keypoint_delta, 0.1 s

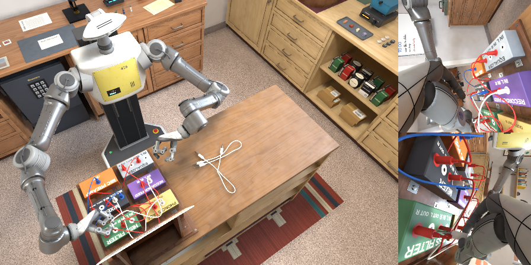R -335 1170 313, 81 58 -11, 13 1 99, 1, tips 18 39 122, 19 64 123, 7 49 68, -11 46 61. L -145 1086 579, -26 59 -76, 95 0 -32, 12, tips 17 -31 122, 18 -71 123, 7 -47 80, -11 -44 71. Base. Camera 1288, 1 83 55, 100 -2 0

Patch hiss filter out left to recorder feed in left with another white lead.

R493515507511481498510482489t501510497i502490495m500500500r500500500 L500500500505500499496500502t500501500i500500500m500500500r500500500 B500500500
